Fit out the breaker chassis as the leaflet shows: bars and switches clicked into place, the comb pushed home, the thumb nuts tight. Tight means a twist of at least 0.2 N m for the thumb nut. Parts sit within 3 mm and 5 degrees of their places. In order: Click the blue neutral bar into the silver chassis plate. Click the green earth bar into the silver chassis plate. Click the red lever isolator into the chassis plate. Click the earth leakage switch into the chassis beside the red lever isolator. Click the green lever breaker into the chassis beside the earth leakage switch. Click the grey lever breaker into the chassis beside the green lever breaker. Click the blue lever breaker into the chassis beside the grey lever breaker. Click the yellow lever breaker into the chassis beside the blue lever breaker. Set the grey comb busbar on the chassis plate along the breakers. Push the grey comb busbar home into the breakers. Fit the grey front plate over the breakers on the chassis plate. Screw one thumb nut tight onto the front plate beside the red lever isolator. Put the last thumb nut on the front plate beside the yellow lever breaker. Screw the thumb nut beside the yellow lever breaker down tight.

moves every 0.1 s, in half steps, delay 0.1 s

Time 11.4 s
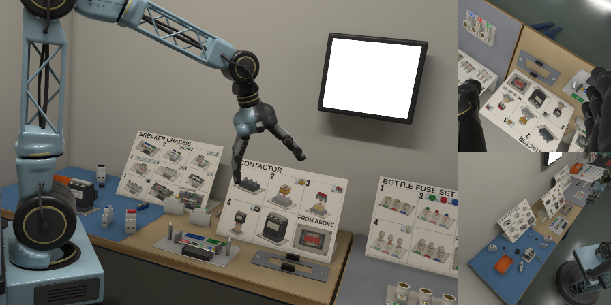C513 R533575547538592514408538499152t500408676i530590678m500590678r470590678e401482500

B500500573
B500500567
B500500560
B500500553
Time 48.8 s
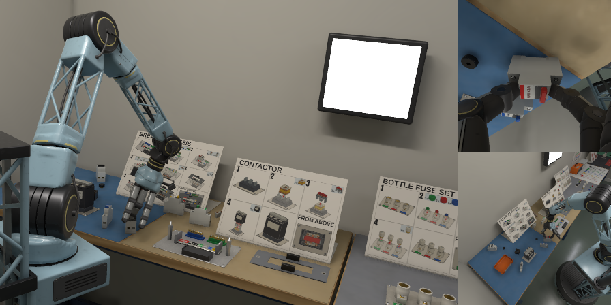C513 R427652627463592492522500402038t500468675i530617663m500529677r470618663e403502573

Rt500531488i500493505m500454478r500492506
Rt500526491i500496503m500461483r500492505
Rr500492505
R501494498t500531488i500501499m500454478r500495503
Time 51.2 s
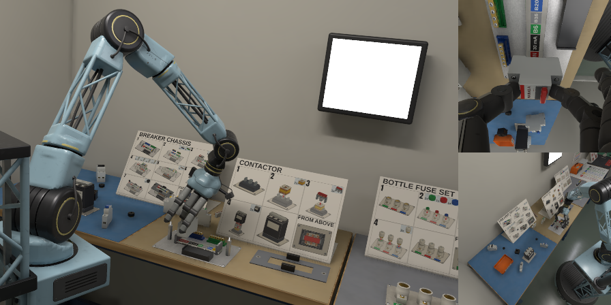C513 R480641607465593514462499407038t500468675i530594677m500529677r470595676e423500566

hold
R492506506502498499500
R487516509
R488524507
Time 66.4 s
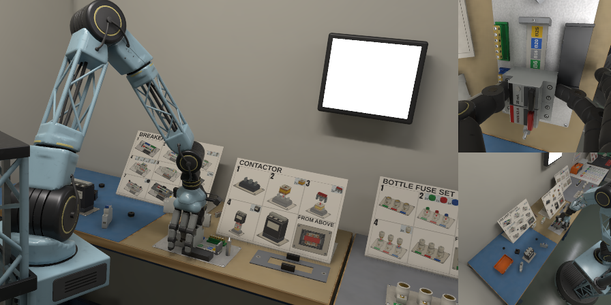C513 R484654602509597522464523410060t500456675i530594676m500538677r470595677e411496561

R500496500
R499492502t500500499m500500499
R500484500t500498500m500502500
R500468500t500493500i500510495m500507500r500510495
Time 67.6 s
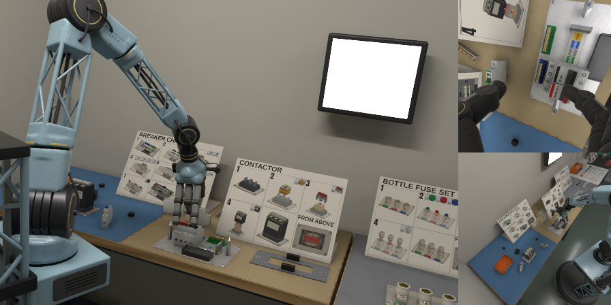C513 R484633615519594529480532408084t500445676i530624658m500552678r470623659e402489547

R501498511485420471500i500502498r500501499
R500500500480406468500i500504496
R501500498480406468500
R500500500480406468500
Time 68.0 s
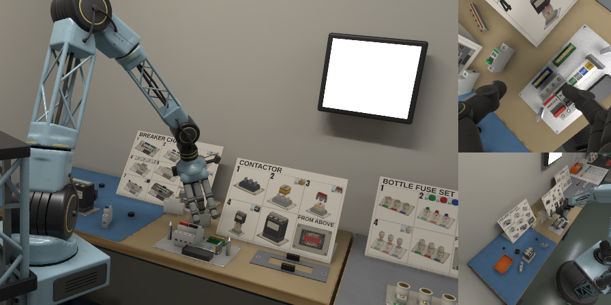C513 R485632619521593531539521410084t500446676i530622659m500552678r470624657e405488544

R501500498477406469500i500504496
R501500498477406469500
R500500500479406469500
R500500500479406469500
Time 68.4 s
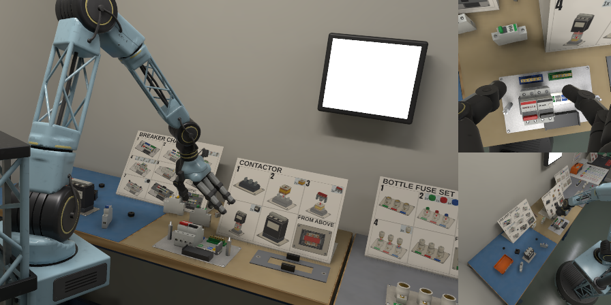C513 R485632619521593530585498448084t500446676i530622660m500552678r470624657e409488541

R500500500480408468500
R500500500480408468500
R498500499479406469500
R501500498477406469500
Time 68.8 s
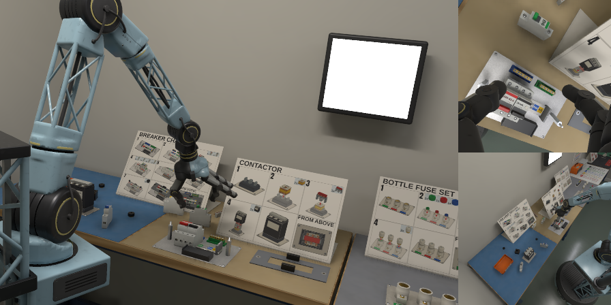C513 R485632619521593531596474513084t500446676i530622660m500552678r470624657e413487538

R500500500477406469500
R500500500479406469500
R501500498479406469500
R501500498479408469500
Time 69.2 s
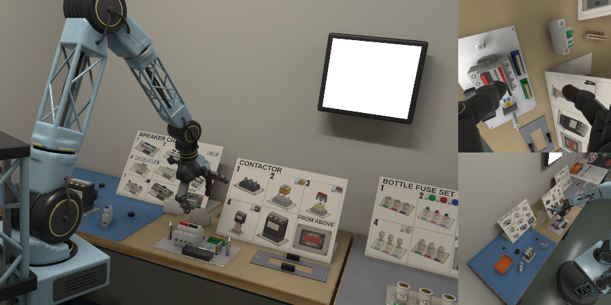C513 R485632619521593531557463573084t500446676i530622660m500552678r470624657e416487535

R500500500480408468500
R500500500480406468500
R502500499477406469500
R500500500477406469500
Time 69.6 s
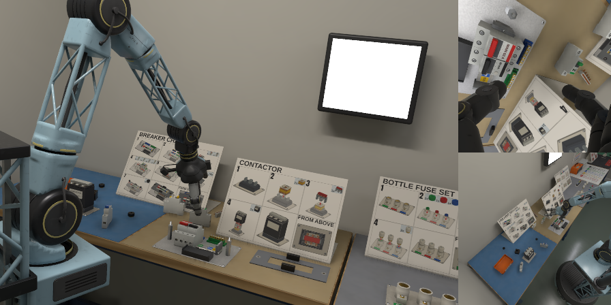C513 R485632619521593531481472594084t500446676i530622660m500552678r470624657e419487532

R500500500479406469500
R501500502481412470500
R502502521487438478500e508504510
R502504544495464486500
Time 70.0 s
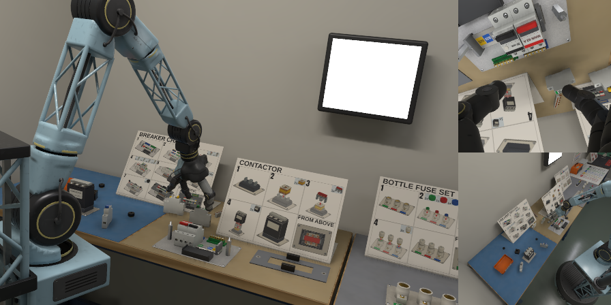C513 R485632620521593531424495565084t500446676i530622660m500552678r470624657e422487530

R502512569499474489500
R507520581500474492500
R506524591499470496500
R509522589498470499500
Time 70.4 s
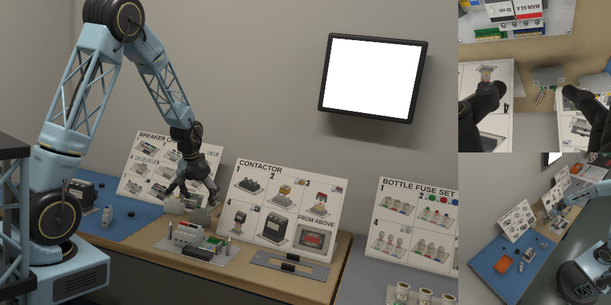C513 R486635634520592534412501548084t500446676i530622660m500552678r470624657e427490538

R508516577498472501500
R506514562499478504500
R502510546501484504500
R502506532501488502500
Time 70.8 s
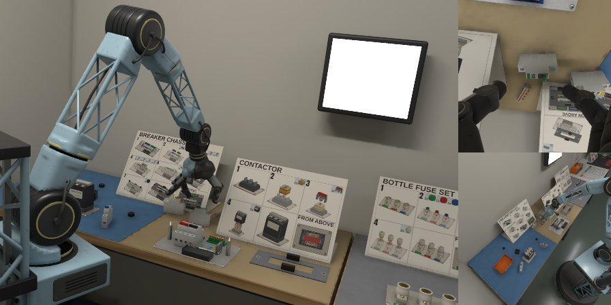C513 R487638648513593535405501533084t500446676i530622660m500552678r470624657e439496547

R502500515
R501500504
hold
hold
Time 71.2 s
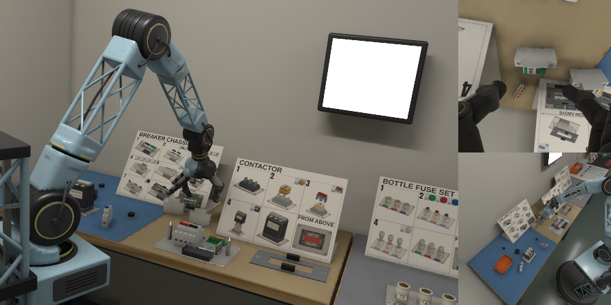C513 R487639652510593536404500528084t500446676i530622660m500552678r470624657e443498548

R499520502t500502500i500503497m500498500
R499540504t500505500m500495500
R499552504t500509500m500491500
R499546502t500511500m500489500
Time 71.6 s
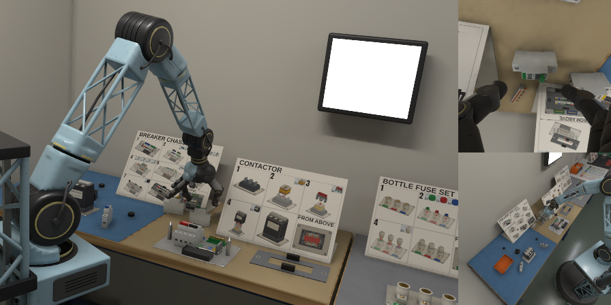C513 R487644653510593536404500528079t500448676i530621660m500550678r470624657e444500550

R501534498t500512500m500488500
R501524498t500512500m500488500
R501514498t500512500m500488500
R500506500t500512500m500488500
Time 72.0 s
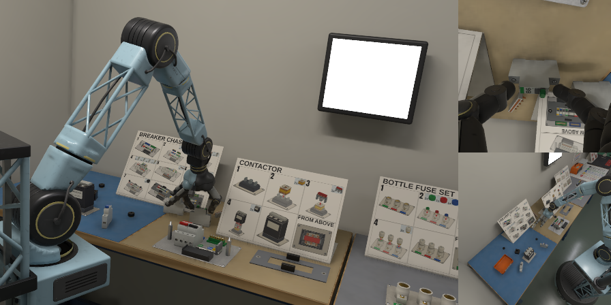C513 R487651653510593536404500528056t500459676i530621660m500538678r470624657e447503554

Rt500504499i500503497m500494499
Rt500514496i500501499m500479493r500496503
Rt500526490i500498502m500460482r500493506
Rt500536485i500495504m500449473r500493506
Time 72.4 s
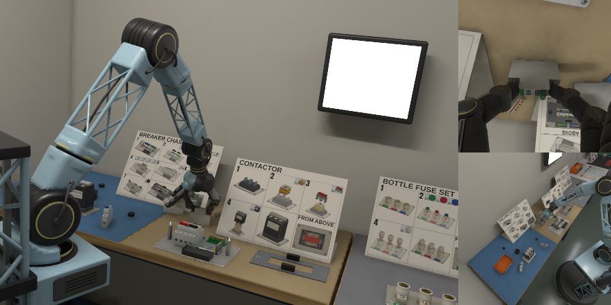C513 R487651653510593536404500528040t500467675i530620661m500529677r470622659e447503555

Ri500493505r500492506
Rt500536485i500492506m500449473r500492506
Ri500492505r500492506
Ri500492505r500492505
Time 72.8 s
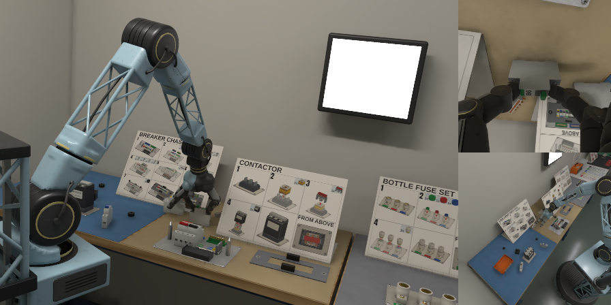C513 R487651653510593536404500528038t500468675i530612667m500529677r470613666e447503555

R501494498r500492505
R501472498i500493504r500492505
R500444494500502500500i500494504r500492504
R498418479500510500500
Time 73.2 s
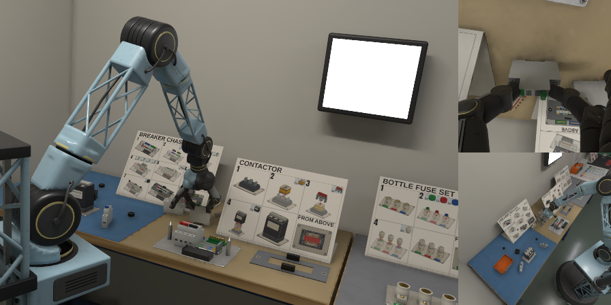C513 R487648653510593536404500528038t500468675i530604672m500529677r470604672e447502554

R496406460502520501500
R498406439501530502500i500500499r500495502
R504418424501534502500
R511450414501536504500
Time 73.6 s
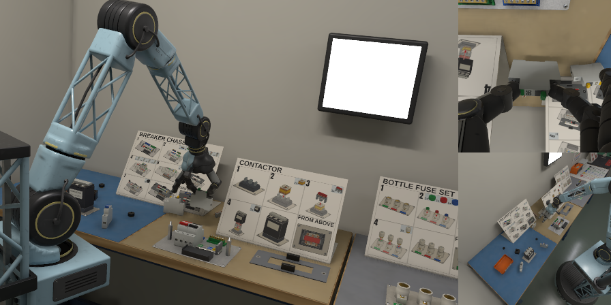C513 R487630643515592535410499543038t500468675i530600674m500529677r470597675e435493542

R519482408500536506500i500496502r500498501
R522514419500528508500i500494503
R521528439499524510500
R513524468505546518500
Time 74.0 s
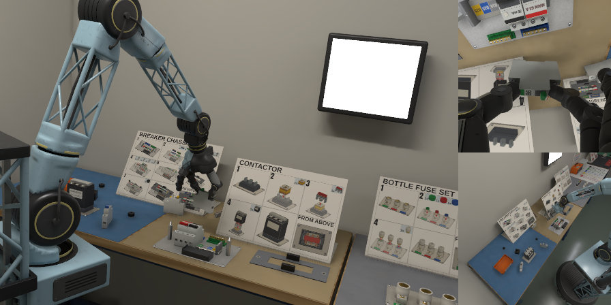C513 R490626628519593533420495560038t500468675i530598675m500529677r470595676e426488532

R505510489514574526500
R498500499517588529500
R500498500516592531500
R500498500518592532500e479500517
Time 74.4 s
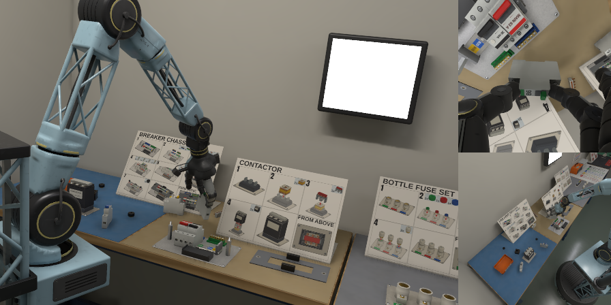C513 R491630623518593531464477590038t500468675i530595676m500529677r470595676e426488533

R500498500518592532500
R498498501519592530500
R500500500519592530500
R500500500518592532500
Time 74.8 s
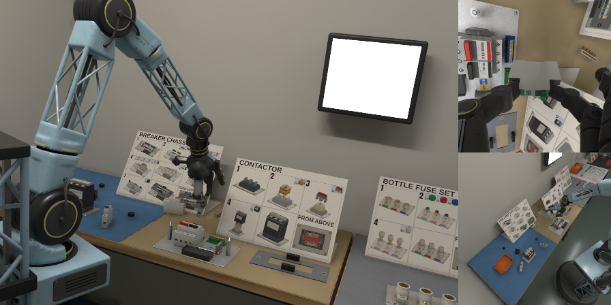C513 R491629624518593531525465590038t500468675i530595676m500529677r470595676e422488536

R500500500518592532500
R500500500518592532500
R498500499519592530500
R500498500519592530500
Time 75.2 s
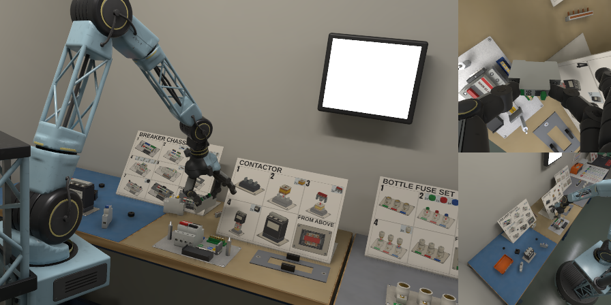C513 R491630624518593531581468549038t500468675i530595676m500529677r470595676e419488539

R500498500519592530500
R500498500518592532500
R500498500518592532500
R500498500519592530500
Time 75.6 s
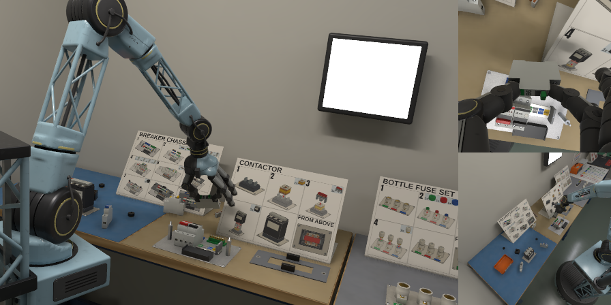C513 R491630623519593531598486484038t500468675i530595676m500529677r470595676e416489541

R500500500519592530500
R498500499519592530500
R500500500518592532500e477504523
R500500500518592532500
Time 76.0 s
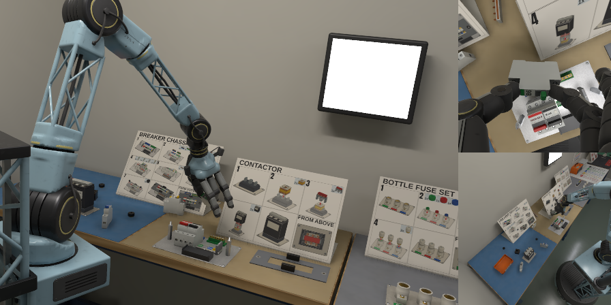C513 R491629623519593531567511427038t500468675i530595676m500529677r470595676e412489545

R500500500519592530500
R501500496517586529500
R508510479510560523500
R514518462501532521500
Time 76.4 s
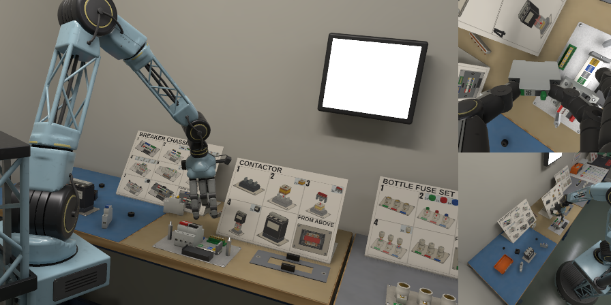C513 R491630623518593531499532405038t500468675i530595676m500529677r470595676e407490549

R520518448496516524500
R522512444492510529500
R520504449489508532500
R516498457489506534500
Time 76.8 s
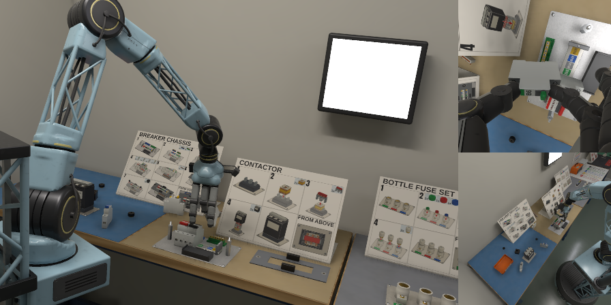C513 R495633614507596527483528405038t500468675i530595676m500529677r470595676e412492552

R514492462489506534500
R512492464488506536500
R508500469488506536500
R503510474489506534500
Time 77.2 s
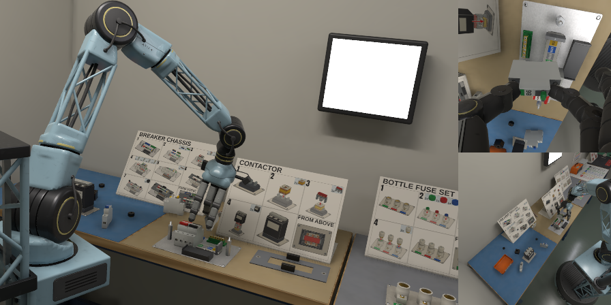C513 R497632605482597519471513405038t500468675i530595676m500529677r470595676e420496558

R495526482488508528500e541538548
R488538491490508520500e529534545
R484540498493506511500e516526533
R487530501497506503500e507514519
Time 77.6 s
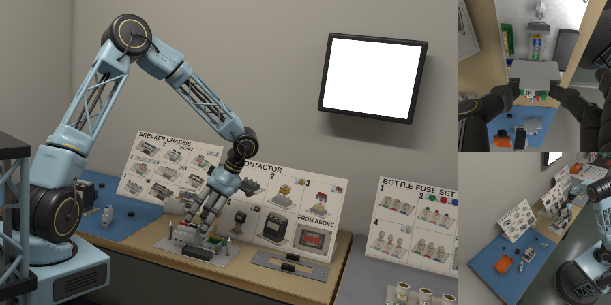C513 R495638601466593513465500406038t500468675i530595676m500529677r470595676e428503568

R491516502
hold
hold
hold
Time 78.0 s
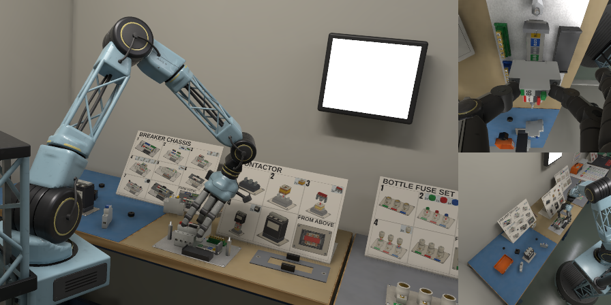C513 R494641602466593513463499407038t500468675i530595676m500529677r470595676e429505570

R495508503501500502500
R490518506501500504500
R492526506
R497526503
R498526499
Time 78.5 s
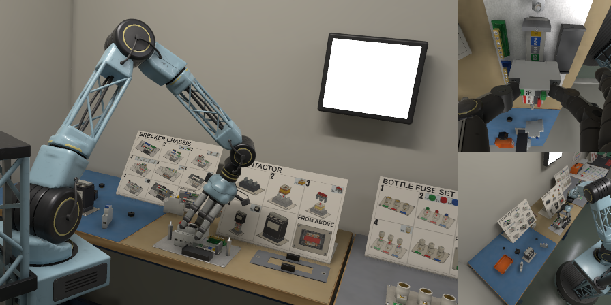C513 R492644603464592513463499407038t500468675i530595676m500529677r470595676e430506572

R500524500
R500520500
R500514500
R498512499
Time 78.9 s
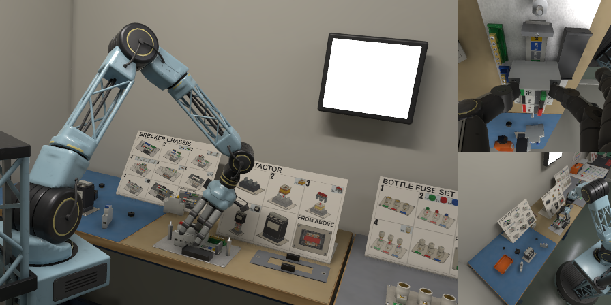C513 R492649603464592513463499407038t500468675i530595676m500529677r470595676e432509574

R498512499
R498514499
R498518499
R496522501
